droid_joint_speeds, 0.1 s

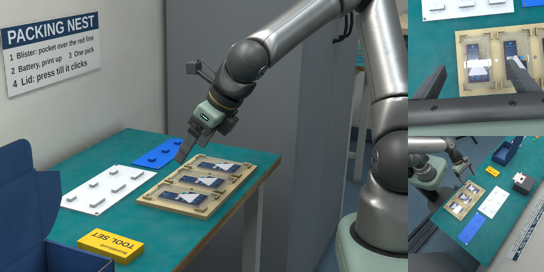R joints -93 -42 -71 135 -76 60 83, 447 -42 127, 48 -17 -86, -34 -94 0, 90. Torso joints 387. Camera 319 985 527, 9 -94 -34, -99 -10 1

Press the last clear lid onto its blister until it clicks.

[0.16, -0.01, 0.31, 0.03, 0.18, 0.13, -0.05, 0.18, -0.001]
